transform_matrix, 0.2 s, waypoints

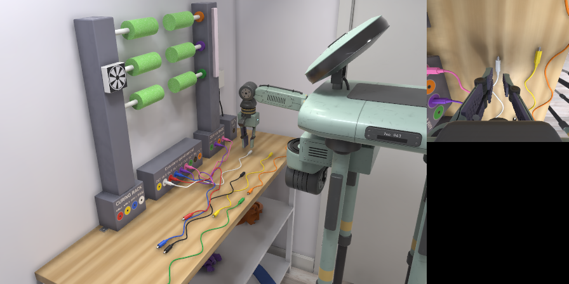R 587 -334 59, 0 -2 -100, -100 -1 0, 20. Base. Camera -66 1091 753, 46 -79 -40, -87 -49 -3
matrix: 0.012 -1.000 0.000 0.587 -1.000 -0.012 -0.019 -0.334 0.019 0.001 -1.000 0.059; gripper: 0.020
base: 0.000 0.000 0.000

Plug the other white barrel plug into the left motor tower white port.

matrix: 0.013 -1.000 0.000 0.586 -1.000 -0.013 -0.019 -0.335 0.019 0.001 -1.000 0.051
